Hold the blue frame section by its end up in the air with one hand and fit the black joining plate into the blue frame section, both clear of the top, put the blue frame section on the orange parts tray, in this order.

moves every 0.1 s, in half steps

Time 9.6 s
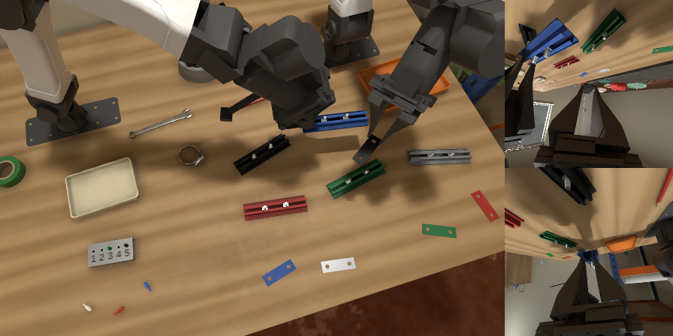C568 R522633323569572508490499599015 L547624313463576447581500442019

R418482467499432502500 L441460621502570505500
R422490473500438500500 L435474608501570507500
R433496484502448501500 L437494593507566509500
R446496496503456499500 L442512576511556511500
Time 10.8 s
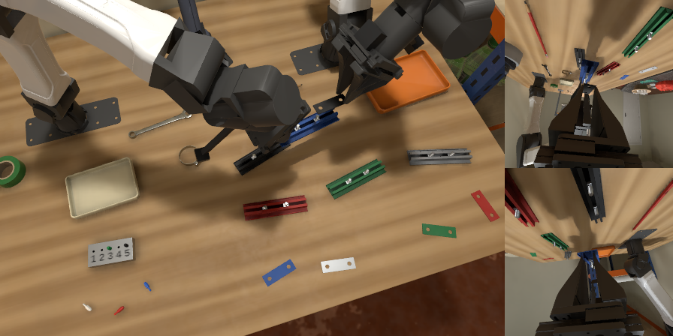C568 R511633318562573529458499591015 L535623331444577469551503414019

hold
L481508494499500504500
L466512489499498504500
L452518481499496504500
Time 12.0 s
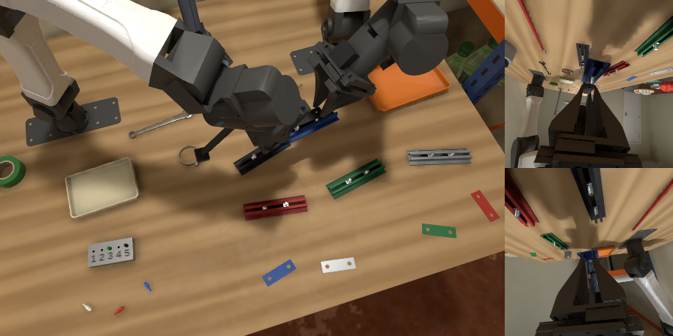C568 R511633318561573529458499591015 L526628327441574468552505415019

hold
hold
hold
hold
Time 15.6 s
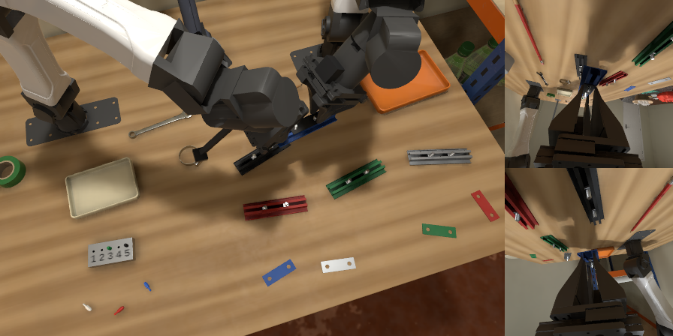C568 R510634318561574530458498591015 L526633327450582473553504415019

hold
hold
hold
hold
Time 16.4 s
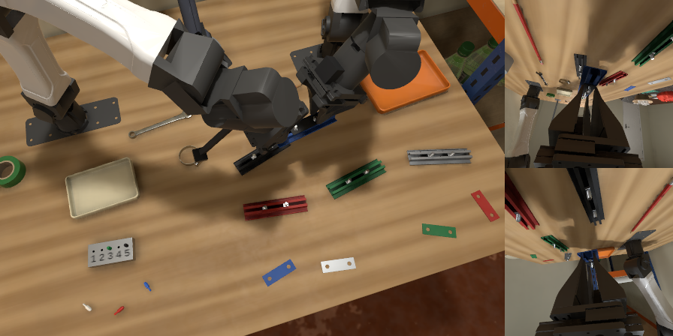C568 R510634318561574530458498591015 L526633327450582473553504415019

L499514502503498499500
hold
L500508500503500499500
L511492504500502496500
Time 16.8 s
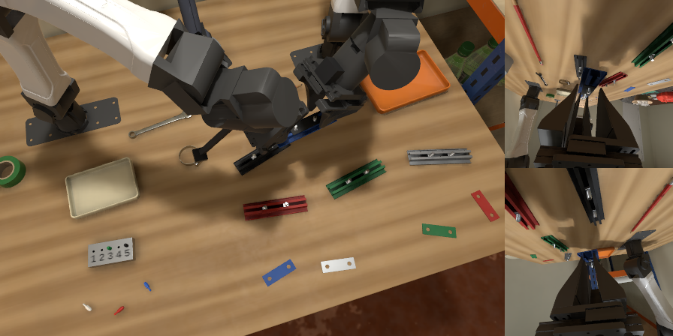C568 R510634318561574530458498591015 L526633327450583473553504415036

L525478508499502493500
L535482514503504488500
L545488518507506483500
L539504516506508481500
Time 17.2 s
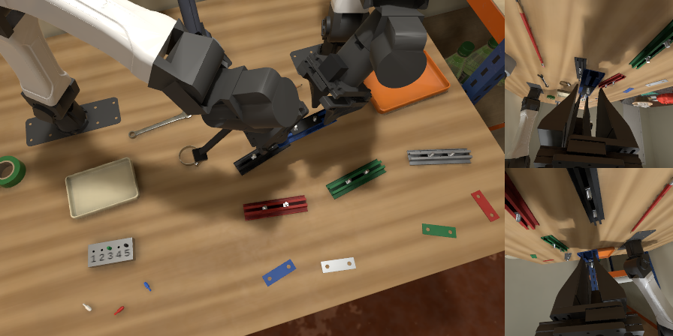C568 R510634318561574530458498591015 L529632328453584475553504415036

L530520516507508481500
L520526514
hold
hold
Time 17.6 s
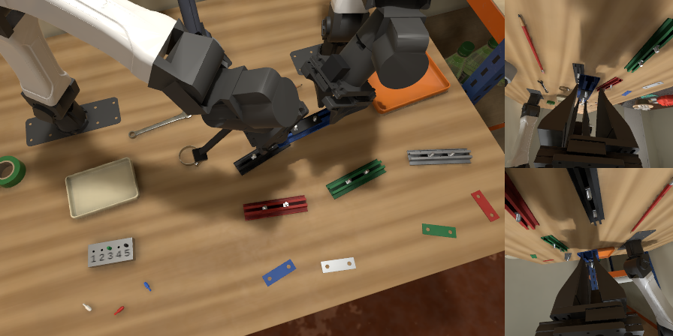C568 R510634318561574530458498591015 L531633329456587477551502414036

hold
hold
hold
hold
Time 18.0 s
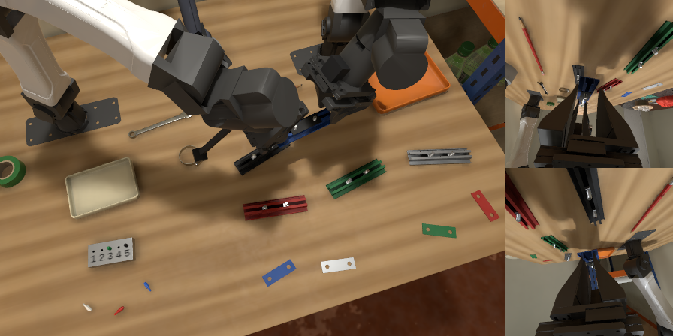C568 R510634318561574530458498591015 L531634329457587477551502414036

L509510514504502495486
L512510520506500496500
L511510515502500494500
L510512508500500496500
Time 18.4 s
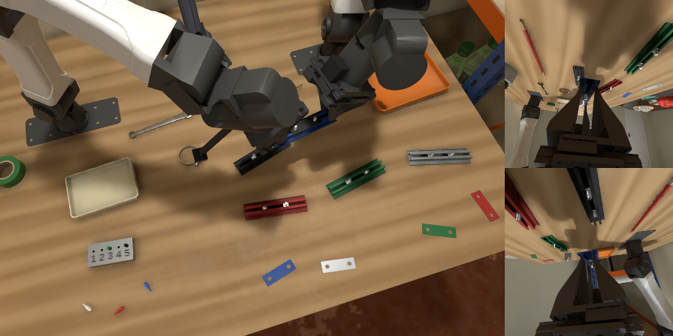C568 R510634318561574530458498591015 L532634329458588477551502414022

L509510504
hold
hold
L507506499497500497478
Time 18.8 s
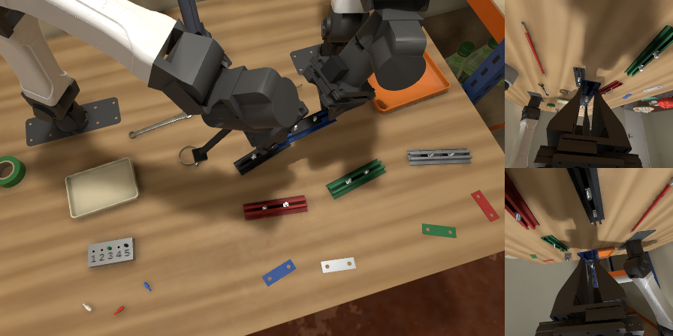C568 R510634318561574530458498591015 L532635330458588478551503414022

hold
hold
hold
hold
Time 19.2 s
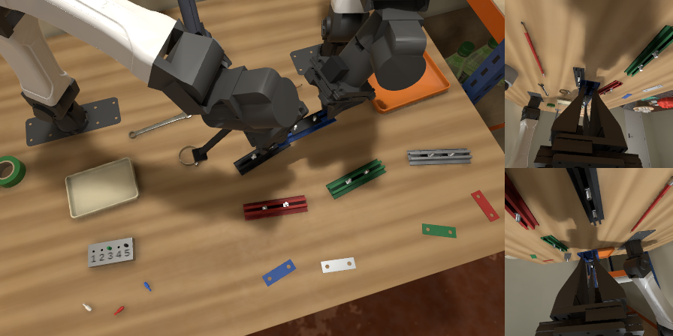C568 R510634318561574530458498591015 L532635330458588477551502414015

hold
R500500500500500500500
hold
hold
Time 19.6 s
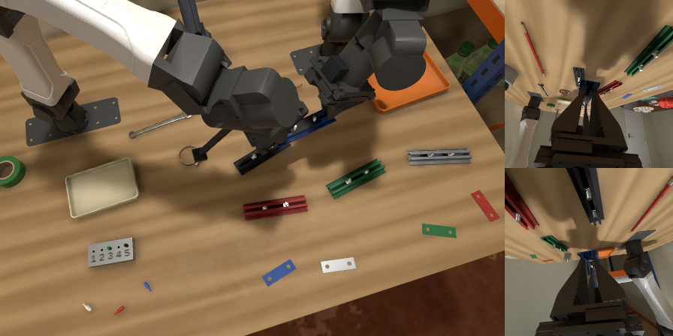C568 R510634318560574530458498591015 L532635330458588477551502414015

hold
R500500500500500500510
R500500500500500500506 L506504500
L504504500
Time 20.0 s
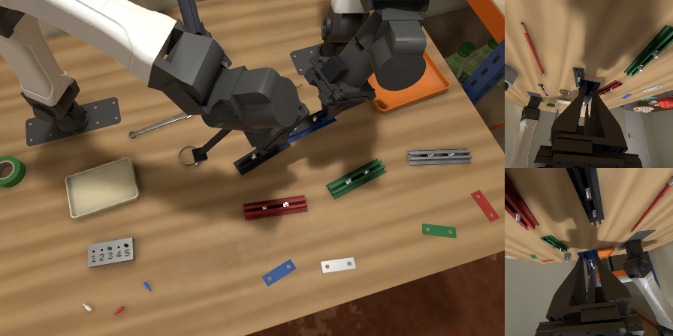C568 R510634318560574530458498591021 L532635330458588477551502414015

R499494497501500498497
R493472495498498495500
R485448490499498493500 L504504500496500499500
R468430483
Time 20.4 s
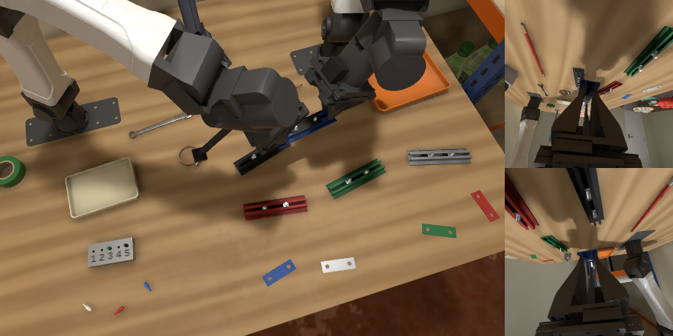C568 R509634317560574530458498591019 L532635330458588478551502414015

R447416472
R415414460500498496500
R389424454501498498525 L505500498496498499500
R381440457 L509500495496488499500
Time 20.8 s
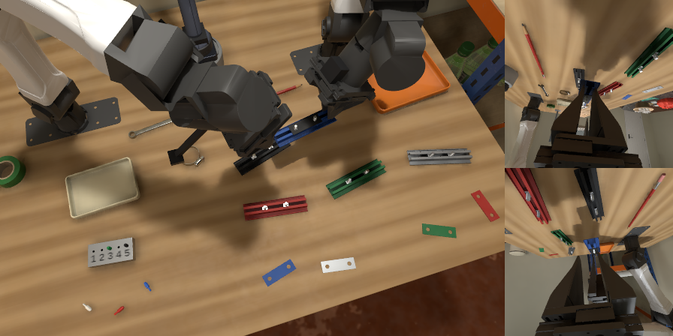C568 R500624311562573528459500591041 L532635330458588478551502414015

R386458467 L513500494496472500500
R408482487 L524498494496452500500
L532498496496432500500
L540498497496418500500
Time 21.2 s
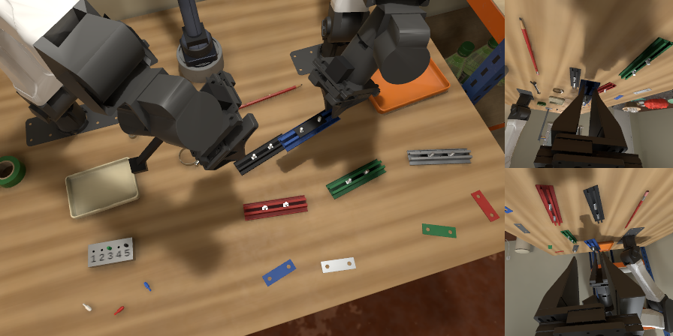C568 R490620306562573527459500591044 L534635330462588471563502422015

L545498496494408498500
L548498498496402499500
L550498498496398499500
L554498500496396500500
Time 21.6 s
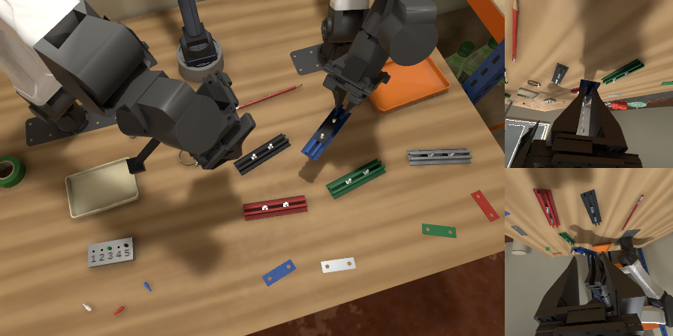C568 R489621307561574529458499591044 L539634331475587458587500450015

L556498501494396500500
L556500505494396500500
L555500509494396500500
L553502517496396499500
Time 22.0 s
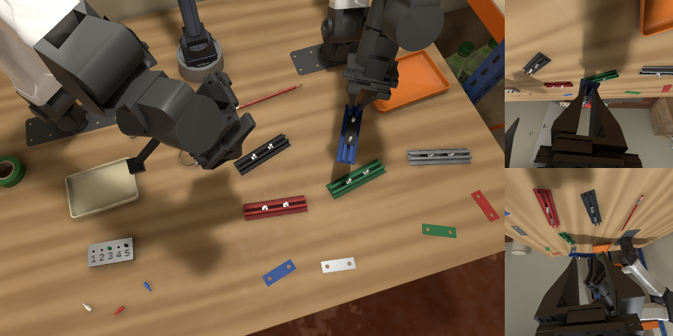C568 R489621307561574529458500591044 L545634332494587451599500488015

L553506528501396498500
L555508530501396498500
L555508535501396498500
L555512539501396498500
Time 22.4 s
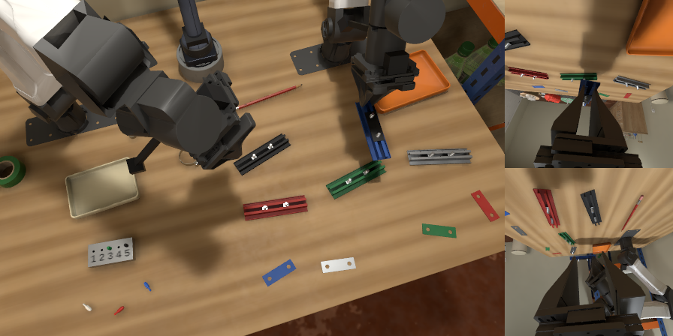C568 R489621307561574529458500591044 L551634334514586452596500527015

L554512543501396498500
L551516544503398497500
L550518548504398495500
L547518549504398495500
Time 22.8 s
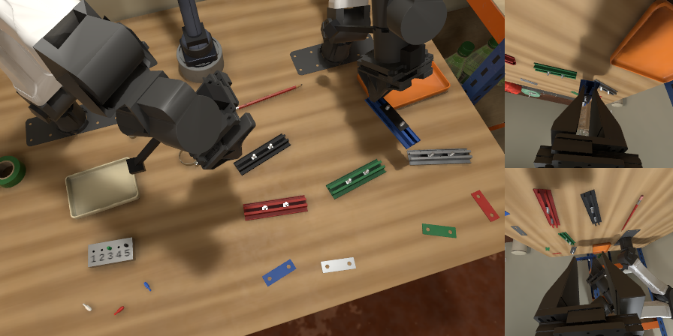C568 R489621307561574529458499591044 L557635338532586461578499562015

L547518549504398495500
L545510544500396496500
L545500539494398493500
L541496538492398493500
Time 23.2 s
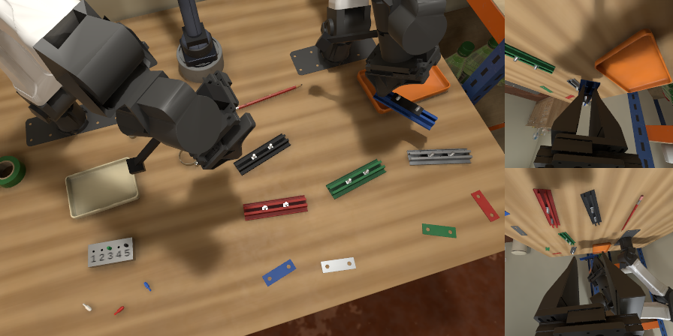C568 R489621307561574529458499591044 L561636343545586477548498588015

L539496537492398493500
L536498538493398491500
L535502537493398491500
L530504538491398490500
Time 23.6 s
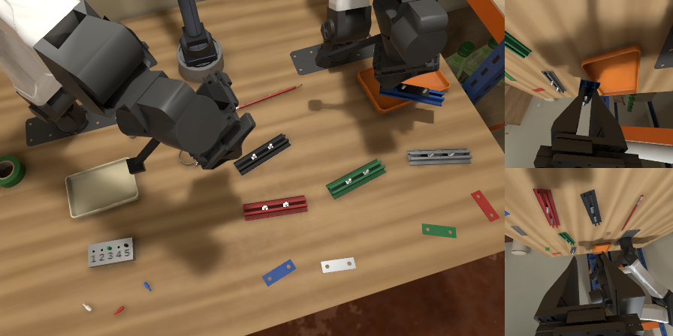C568 R489621307561574529458499591044 L565638347552585496511498599015

L526508538493400491500
L517516543497408492500
L508524544500420496500
L506526535495436496500
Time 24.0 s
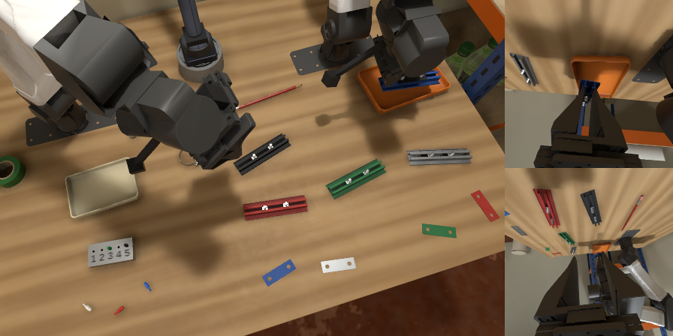C568 R489621307561574529458499591044 L566640352551585514474499597015

L505526526490454494500
L505524519
hold
hold
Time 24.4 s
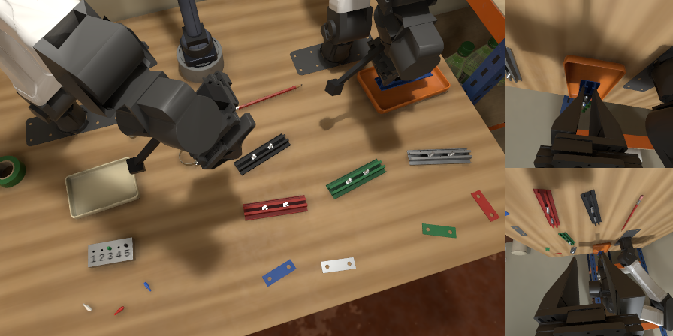C568 R489621307561574529458499591044 L566643355550585519461502592015

hold
hold
hold
hold
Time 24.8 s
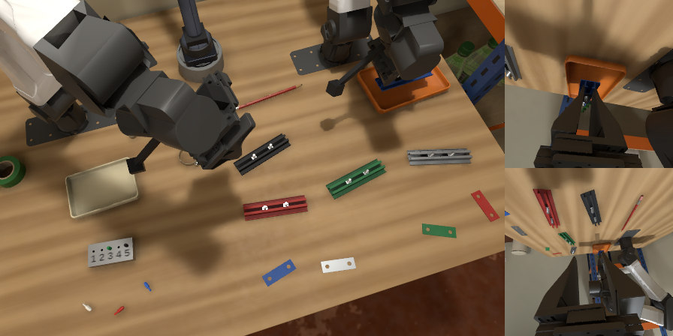C568 R489621307561574529458499591044 L566643354550585519460503592015

L513510505498496495500
L521520506499498493500
L526536510501498492500
L526548510504500491500
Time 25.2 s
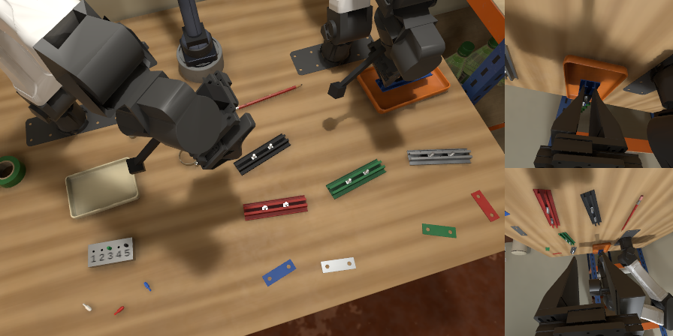C568 R489621307561574529458499591044 L568646355550584520458503591015

L523550507
L519544501503502493500
L516536498
L514530497
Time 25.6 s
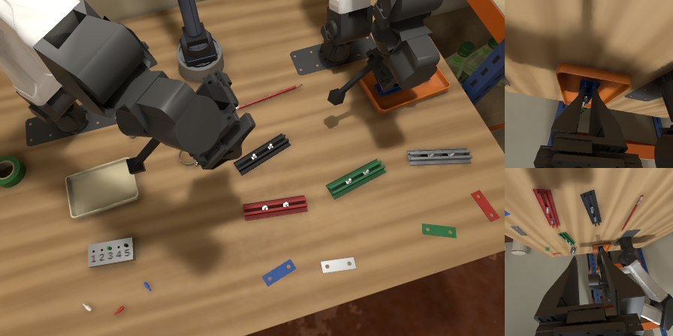C568 R489621307561574529458499591044 L569651356551583521459502591015

L512524496
L511520500
L508516501
hold
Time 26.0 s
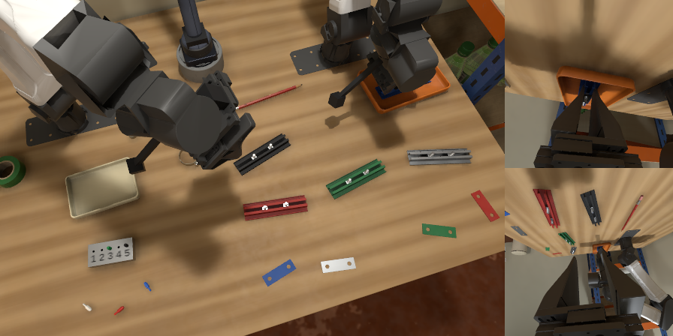C568 R489621307561574529458499591044 L570653356552583521459503591015

hold
L505512504503500499510
L501510507504500500506
hold
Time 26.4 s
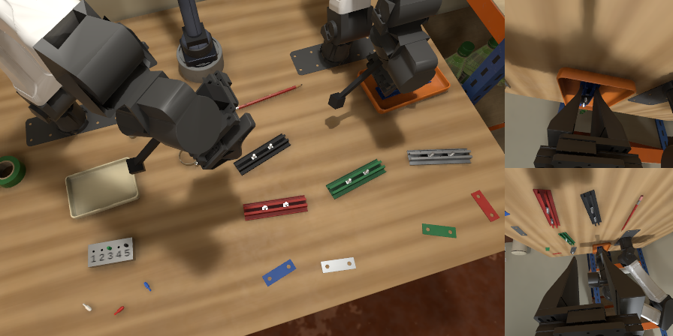C568 R489621307561574529458499591044 L570653356552583520459503591021

L501500507
L500480500501500498500
L499458493497502497500
L496438490497510497500
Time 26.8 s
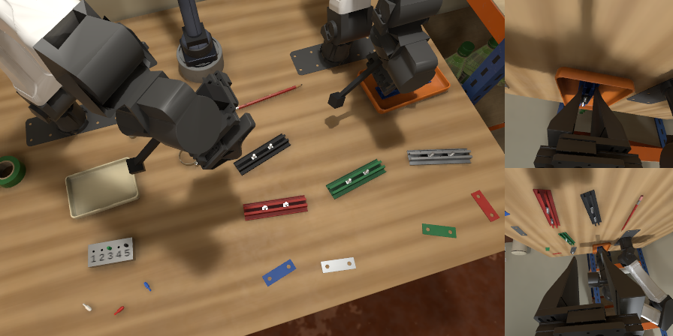C568 R489621307561574529458499591044 L569652356552583521460502592021

L496420483494520498500
L491410479497532497500
L485408483503542499523
L477414482507552499500
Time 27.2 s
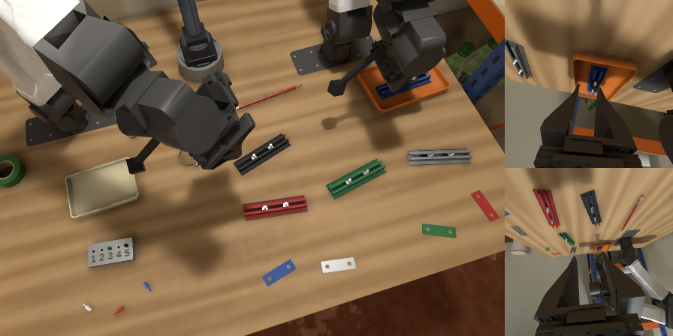C568 R489621307561574529458499591044 L568641352555583511470508595042

L474420479511556500500
L474430474513560501500
L475440471513558499500
L477450465509554499500
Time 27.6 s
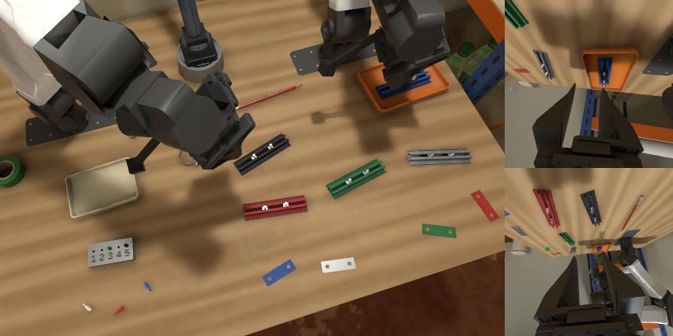C568 R489621307561574529458499591044 L565632347556583499493506600044

L481460462507546499500
L487472469504534500500
hold
hold
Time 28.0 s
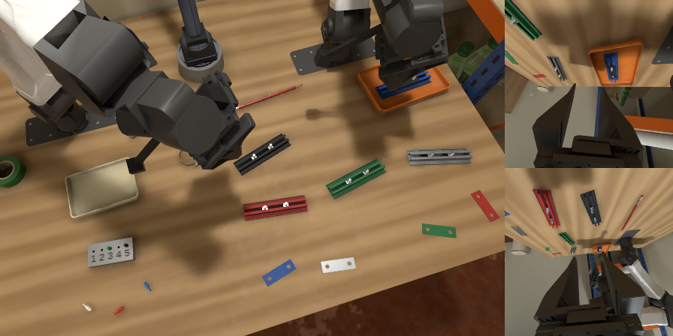C568 R489621307561574529458499591044 L563629344556582493507503600044

hold
hold
hold
hold
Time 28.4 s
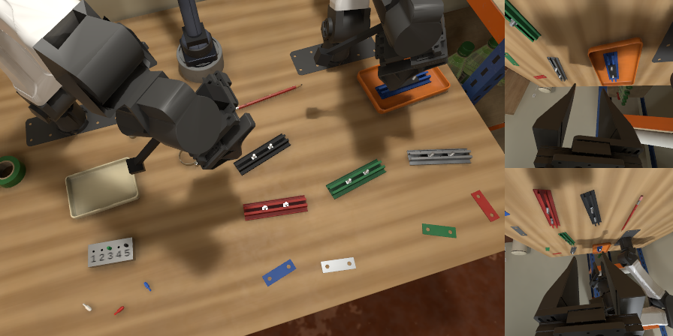C568 R489621307561574529458499591044 L563629344556582493509502600044

hold
hold
hold
hold
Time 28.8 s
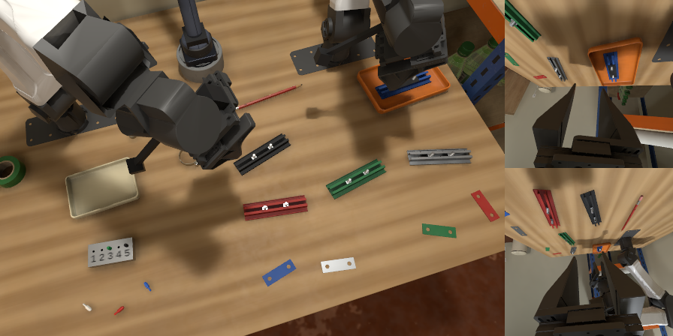C568 R489621307561574529458499591044 L563629344556582493509502600044

hold
hold
hold
hold
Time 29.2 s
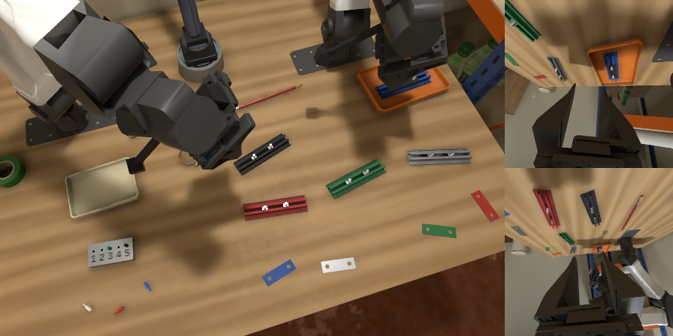C568 R489621307561574529458499591044 L563629344556582493509502600044

done
